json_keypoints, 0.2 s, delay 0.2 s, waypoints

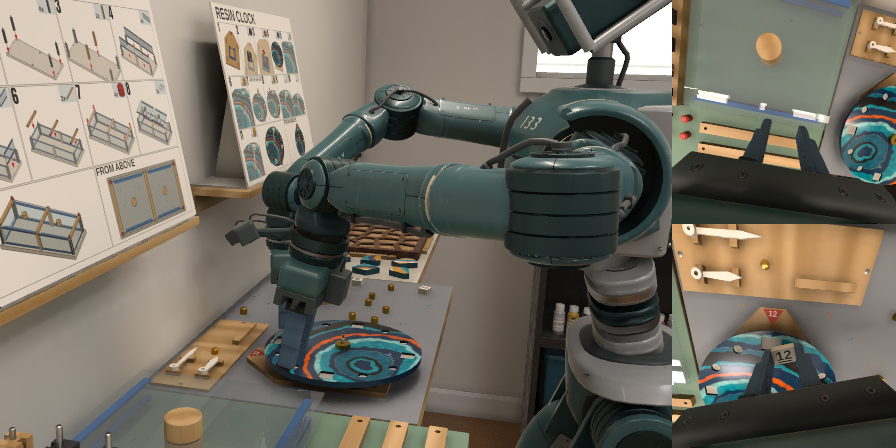R 487 56 69, 0 1 -100, 31 -95 -1, 29. L 383 347 141, 20 -1 -98, -1 -100 0, 35. Base. Camera 149 1116 482, 23 -95 -22, -97 -24 2
{"right": {"points": [487.1, 55.4, 189.0, 479.7, 79.4, 69.2, 495.0, 33.0, 68.9]}, "left": {"points": [358.7, 347.3, 258.4, 382.8, 319.0, 141.0, 383.4, 374.3, 140.8]}, "base": [0.0, 0.0, 0.000]}

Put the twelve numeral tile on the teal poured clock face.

{"right": {"points": [484.8, 76.2, 181.0, 486.2, 94.8, 61.1, 486.6, 58.4, 61.0]}, "left": {"points": [359.4, 348.0, 258.9, 383.3, 319.7, 141.4, 384.1, 375.0, 141.3]}, "base": [-0.4, -0.2, 0.000]}
